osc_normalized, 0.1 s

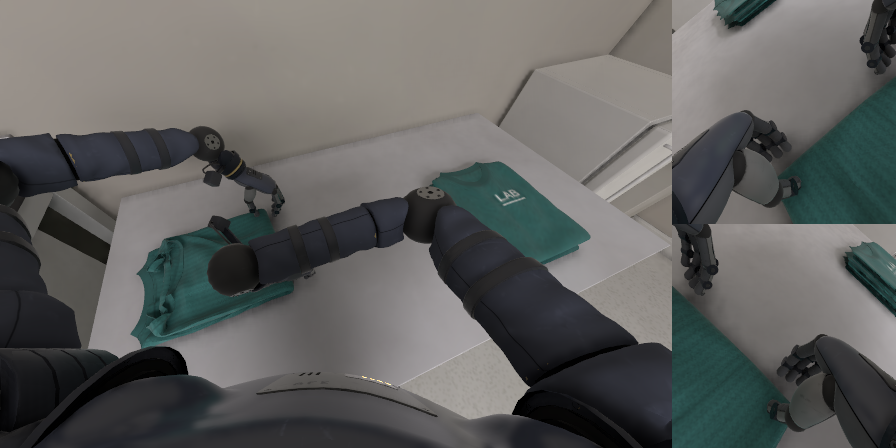R 332 146 44, 2 22 -97, 73 -67 -14, 32, tips 15 23 124, 21 70 125, 4 70 125, -13 71 122, -27 73 109. L 502 247 43, -20 9 -98, -32 94 15, 32, tips 15 -23 125, 21 -71 125, 4 -70 125, -12 -71 122, -28 -73 109. Base. Head 6 54. Camera 123 7 543, 58 6 -81, 10 -100 0

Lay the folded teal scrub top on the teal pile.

[-0.001, 0.002, -0.024, 0.006, 0.012, -0.061, 0.35, 0.000, 0.000, 0.000, 0.000, 0.000, 0.000, 0.000, 0.000, 0.000, 0.000, 0.000, 0.000, 0.000, 0.000, 0.000, -0.002, 0.001, -0.028, -0.004, 0.005, 0.019, 0.33, 0.000, 0.000, 0.000, 0.000, 0.000, 0.000, 0.000, 0.000, 0.000, 0.000, 0.000, 0.000, 0.000, 0.000, 0.000, 0.000, 0.000, 0.000, 0.000, 0.000]
